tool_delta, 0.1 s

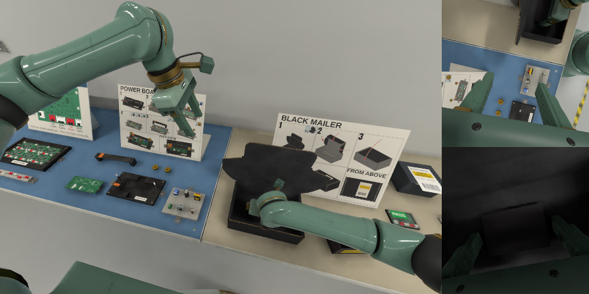R 155 612 270, 10 92 38, 97 -1 -23, 100. L -71 277 360, 27 96 9, -23 15 -96, 60. Base. Camera 632, 0 72 70, 100 0 0

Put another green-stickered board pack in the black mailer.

R503500486 L500500500 B500500500
